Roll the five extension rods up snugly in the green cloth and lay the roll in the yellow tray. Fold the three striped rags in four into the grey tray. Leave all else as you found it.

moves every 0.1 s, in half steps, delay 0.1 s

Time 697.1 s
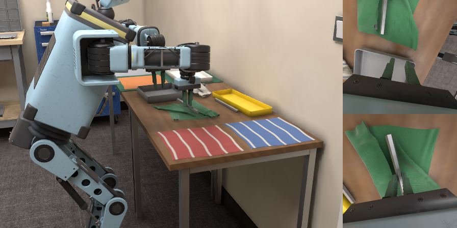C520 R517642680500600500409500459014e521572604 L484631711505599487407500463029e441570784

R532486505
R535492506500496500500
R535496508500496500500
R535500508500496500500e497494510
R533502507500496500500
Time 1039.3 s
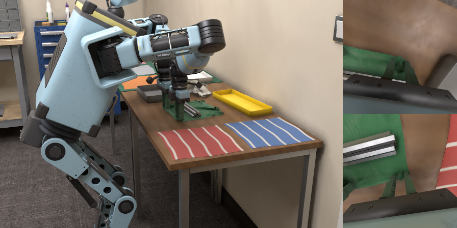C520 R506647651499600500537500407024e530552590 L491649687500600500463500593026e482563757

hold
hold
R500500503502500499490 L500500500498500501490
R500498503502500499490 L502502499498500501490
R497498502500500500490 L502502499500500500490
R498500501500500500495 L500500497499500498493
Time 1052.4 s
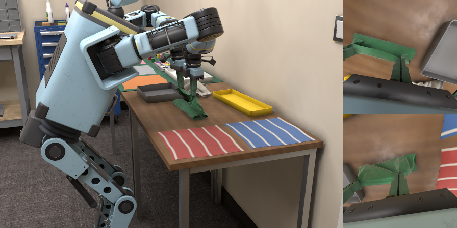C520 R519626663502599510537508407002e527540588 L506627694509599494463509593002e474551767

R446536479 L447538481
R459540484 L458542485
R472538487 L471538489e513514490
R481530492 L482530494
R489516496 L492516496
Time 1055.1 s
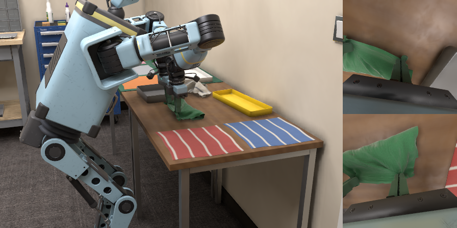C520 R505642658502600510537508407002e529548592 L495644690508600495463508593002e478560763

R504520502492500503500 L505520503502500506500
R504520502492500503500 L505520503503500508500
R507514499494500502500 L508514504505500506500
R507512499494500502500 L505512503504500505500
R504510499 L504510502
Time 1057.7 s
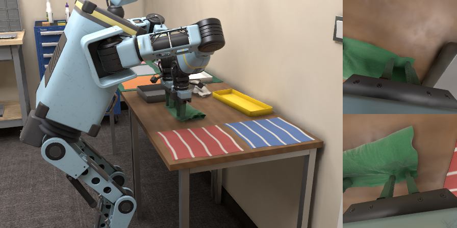C520 R508648655499600502537503407030e530551593 L496650694501600498463502593030e478563764

R500476500 L500474503499498498500
R500470497503504500500 L500468503498494497500
R502472496506512501504 L499468506496488498504
R505474493507518502500 L498472507495482497500
R507474492507520502503 L499474508493478495500
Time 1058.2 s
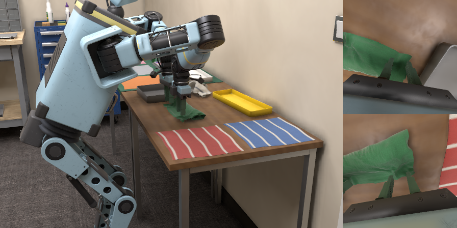C520 R508641654499600506529506405034e529547587 L495642695503600495455506589034e474559767

R511478491507522502500 L499478511492478496500
R511482489507524502500 L498482514493478498505
R513488487506522501500 L498488514495478497500
R513492487506518501503 L500490513495480497500
R511496489504514502500 L499494511496486498500
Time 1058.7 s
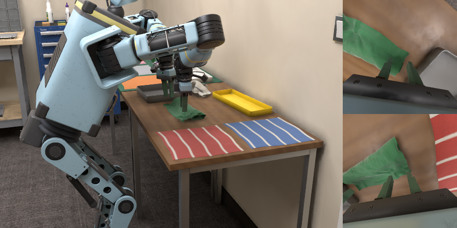C520 R512637651499599512510512401040e528546578 L495638699508599490439512578039e468558774

R508498491503510500500 L499498508497490500500
R503500495502506499500
hold
hold
B501500500
B509500500
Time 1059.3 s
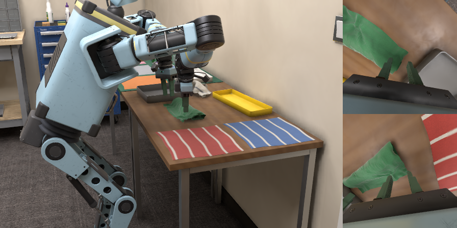C520 R513636650500599514505514401040e527546576 L495637700509599490435514575039e467559775

R501500502 B520501499
B527501499
B524501499
hold
R493498498500500500500
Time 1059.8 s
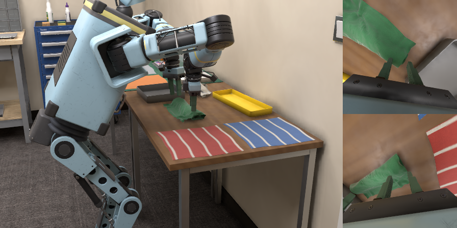C520 R523637653499599513505513401040e537546579 L505638703508599490435513575039e477559778

Re500496503
hold
hold
hold
hold
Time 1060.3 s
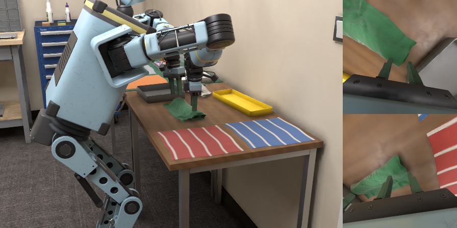C520 R522637653499599513505513401040e536546579 L504638703509599490436513575039e476558778

R500498500498506501500 L498498501500494503503
R503498500498512504504 L500498503498488504505
R507498502498520507500 L502498503498480507500
R507496502496526511503 L500496503497474510503
R505494503494530512500 L500496503496470511500
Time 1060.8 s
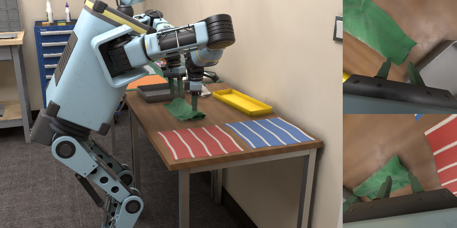C520 R523636653497599512494512401047e537546579 L504637703506599489427512568047e476559778

R505496503494532512503 L500496503494468512503
R505496503494534512500 L501496502495466514500
R505496503494536512503e501500504 L501498502495464514503
R502498503494536512500 L500498500497466512500
R501498504496534511500 L500498500496466511500
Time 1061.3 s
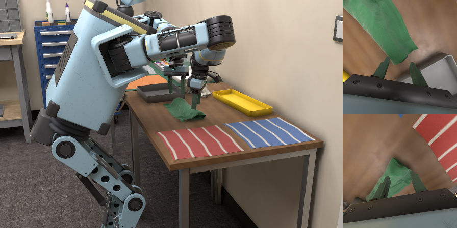C520 R524635654489599509462504408053e537547580 L504636704498599486409504541053e475560779

R500500503496534508500 L499500498496464508500e497498502
R501500504498536504504e498492501 L502500499498464504504
R501500504498536501500 L503500498498464501500
R501500504500536500500 L503500498500464500500
R501502504500536500500 L502502496500464500500
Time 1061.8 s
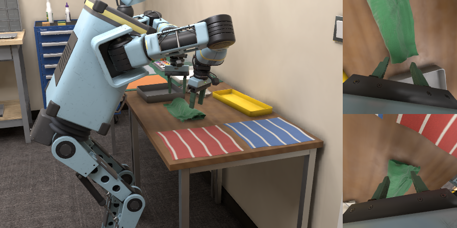C520 R524635655487598511434500425057e537546580 L504636703499598483400500509057e474560780

R502500506500538500503 L503500495500462500503
R501502507500538500500 L503502495500462500500
R499504508500536500500 L505504493500464500500
R497504510500534500500e498486514 L504504492500466500500
R499504508499530498500e500488516 L505504491500470500500e509498493
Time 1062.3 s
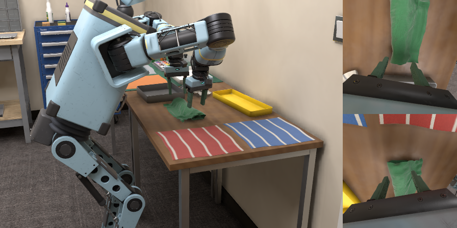C520 R524635657491598515413500452060e536544582 L506637702504599483403500475060e475561779

R497510512499520498500 L506510488500480500500
R495518514500508500500 L507518487
R496516508 L504516492500498500500
hold
hold
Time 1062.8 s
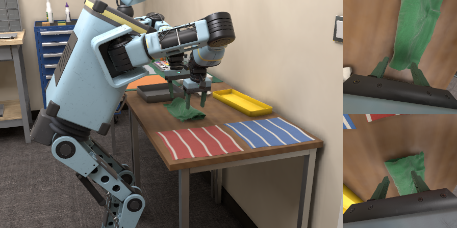C520 R523638660493599516407500463060e537545585 L507639699507599484407500463060e478562777

L497500500
hold
L500500500
hold
R501502502 L500502500
R503506500500502500500 L500506500
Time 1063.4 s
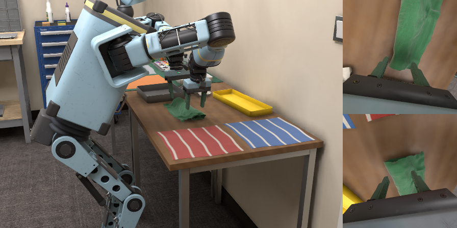C520 R523638660493599516407500462060e537545585 L507639699507599484407500463060e478562777

R500510500 L500510500
R500512500 L502512499
R500512500502500499503 L502512499
R502512499 L501512502
R500512500500500500500 L501512502
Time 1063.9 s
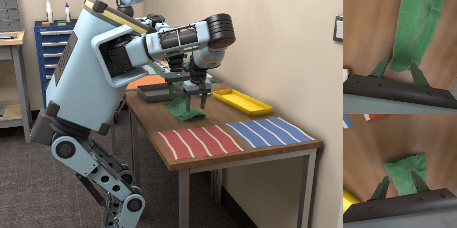C520 R524641660494598517407501463063e538547586 L507642699507599484407500463060e478564777

R500512500 L500512500
R500512500 L500512500
R502512499 L500512500
R502510499 L500512500
R500510500 L500512500498498501500
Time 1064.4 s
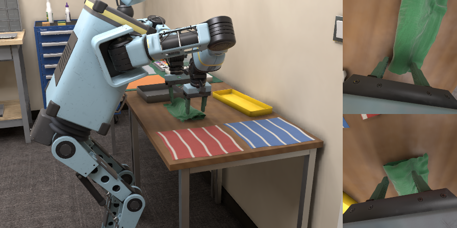C520 R524644660494598516407500463063e538549586 L507645699507599484407500463060e479566777

R500512500500500500497 L500510500
R500512500500500500509 L500510500
R501510502500500500503 L500512500
R501510502 L500510500
L501506502
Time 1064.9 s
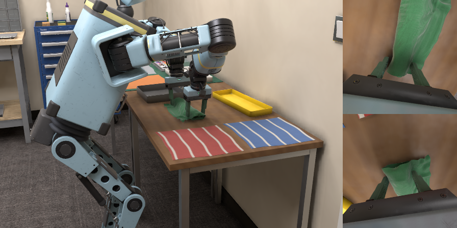C520 R524647660494598516407500463063e539551587 L507649699506598484407500462060e479568777

R500504500
L500502500
hold
hold
R499500498500500500497 L500500500500502500497
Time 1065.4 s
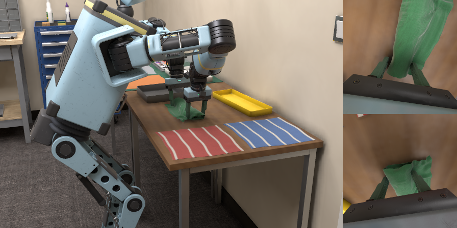C520 R524648660494598516407500463063e539551587 L507649699506598484407500462060e479569777

R496500498e500496500
R497500500500500500497e500494503 Le500496500
Re500496503 L499500498502500499497
R500502500500500500497
L500498500500500500497
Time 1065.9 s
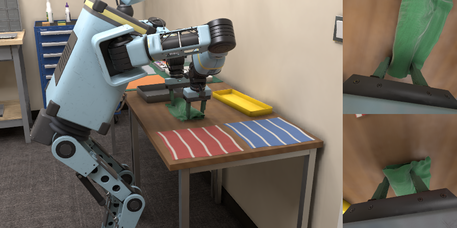C520 R523648660494598516407500463054e539551588 L507649699506599484407500463054e479569776

R502498499500500500497
L501500502500500500497
R500500500500500500497
L500500500500500500497
R500500500500500500497
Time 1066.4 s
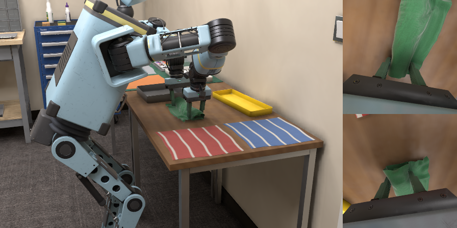C520 R524648659494598516407500463048e539551588 L507649699506599484407500463047e479569776

hold
hold
R500502500500500500497 L500500500500500500497
hold
hold
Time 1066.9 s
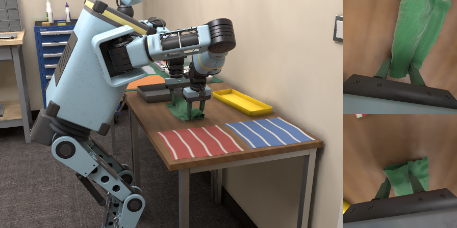C520 R523648659494598516407500463046e539551588 L507649699506599484407500463046e479569776

hold
hold
hold
hold
hold
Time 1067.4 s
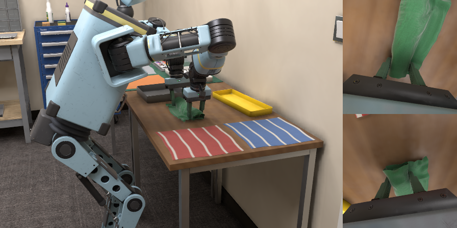C520 R523648659494598516407500463046e539551588 L507649699506599484407500463046e479569776

hold
hold
hold
hold
hold
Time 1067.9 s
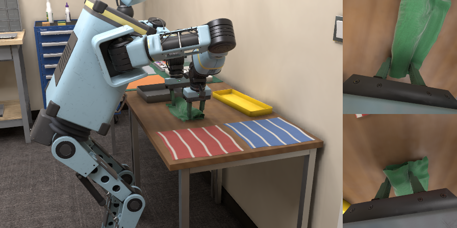C520 R523648659494598516407500463046e539551588 L507649699506599484407500463046e479569776

hold
hold
hold
hold
hold
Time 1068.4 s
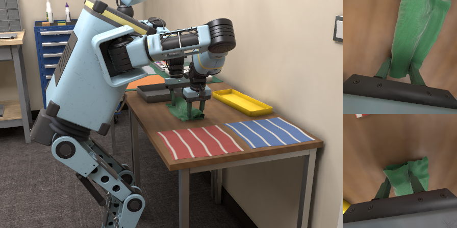C520 R523648659494598516407500463046e539551588 L507649699506599484407500463046e479569776

hold
hold
hold
hold
hold
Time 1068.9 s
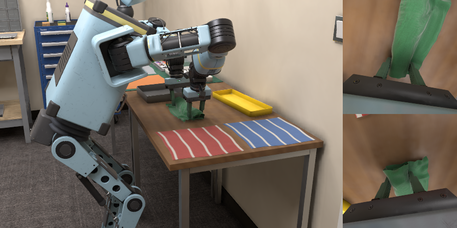C520 R523648659494598516407500463046e539551588 L507649699506599484407500463046e479569776

hold
hold
hold
hold
hold
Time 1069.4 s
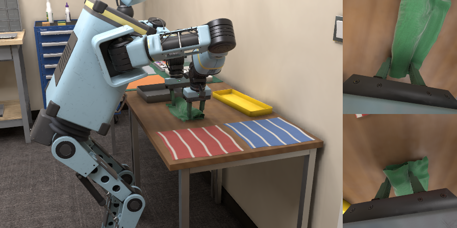C520 R523648659494598516407500463046e539551588 L507649699506599484407500463046e479569776

hold
hold
hold
hold
hold
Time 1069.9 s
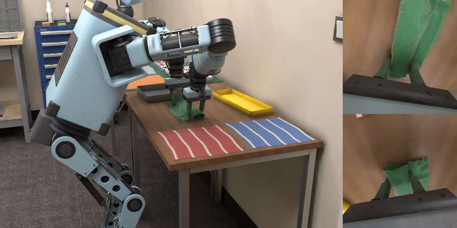C520 R523648659494598516407500463046e539551588 L507649699506599484407500463046e479569776

hold
hold
hold
hold
hold
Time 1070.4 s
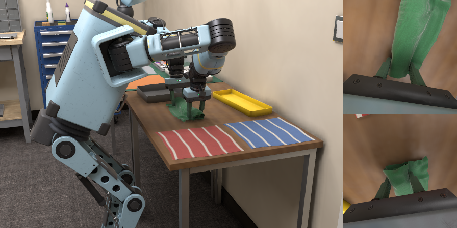C520 R523648659494598516407500463046e539551588 L507649699506599484407500463046e479569776

hold
hold
hold
hold
hold
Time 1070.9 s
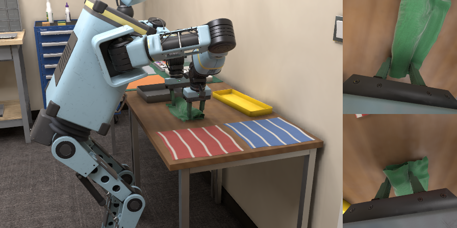C520 R523648659494598516407500463046e539551588 L507649699506599484407500463046e479569776

hold
hold
hold
hold
hold
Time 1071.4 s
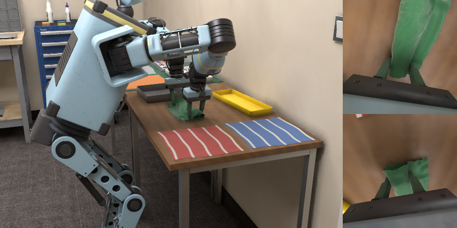C520 R523648659494598516407500463046e539551588 L507649699506599484407500463046e479569776

hold
hold
hold
hold
hold
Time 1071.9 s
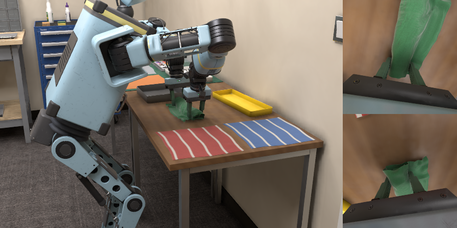C520 R523648659493598516407500463046e539551588 L507649699506599484407500463046e479569776

hold
hold
hold
hold
hold
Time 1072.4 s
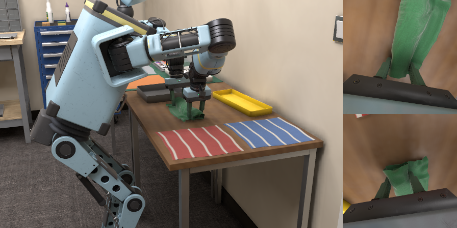C520 R523648659493598516407500463046e539551588 L507649699506599484407500463046e479569776

R501500502 L502498499
hold
R501498502 L502496499
hold
R500496500 L500496500
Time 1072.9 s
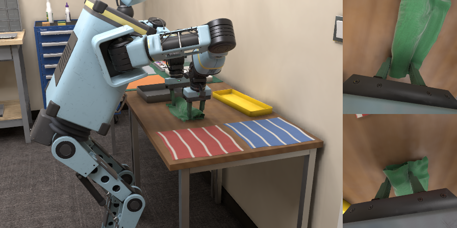C520 R524647659493599516407500463046e539551588 L507649699506599484407500463046e479568776

L500496500
hold
hold
R501500502
L500500500
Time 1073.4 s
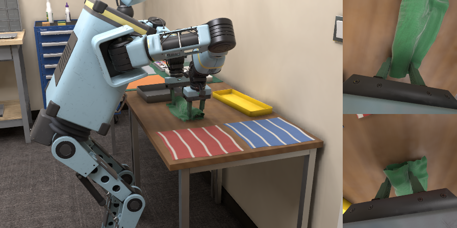C520 R524647659494598516407500463046e539550587 L507648699506599484407500463046e479568776

hold
hold
hold
hold
R500500500500498500497 L499500498499498498497
